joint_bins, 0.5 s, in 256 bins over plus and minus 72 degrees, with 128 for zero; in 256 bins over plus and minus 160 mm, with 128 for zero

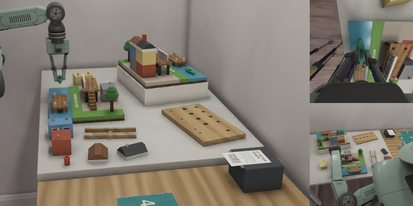R joints -116 103 76 113 72 97 90, 461 364 99, 0 0 -100, 100 0 0, 18. Torso joints 582. Base. Camera 438 -1396 645, 21 91 -36, 98 -22 2

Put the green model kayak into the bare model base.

126 125 134 131 133 123 130 18 127 128 128 128
